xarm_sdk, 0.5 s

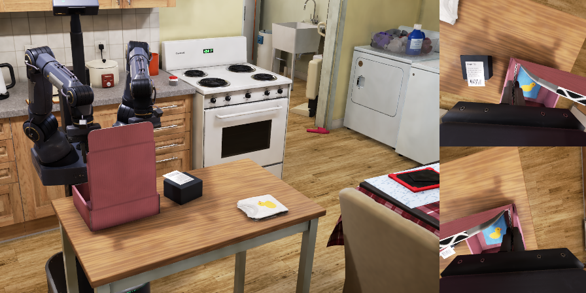R 525 -132 258, 12 -2 -99, -15 -99 0, 3. L 520 94 258, 12 2 -99, 19 -98 0, 3. Base. Camera 2041 -494 943, -79 47 -38, 50 87 3
right.set_servo_cartesian([524.7, -132.3, 258.4, -179.8, -6.9, -8.8])
right.set_gripper_position(20)
left.set_servo_cartesian([520.3, 93.6, 258.5, 179.9, -7.2, 10.9])
left.set_gripper_position(20)
base.move(0.0, 0.0, 0.0)

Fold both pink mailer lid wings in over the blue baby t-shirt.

right.set_servo_cartesian([508.6, -132.8, 251.8, -178.7, -11.9, -9.4])
right.set_gripper_position(35)
left.set_servo_cartesian([504.7, 94.1, 252.5, 178.7, -11.8, 11.5])
left.set_gripper_position(35)
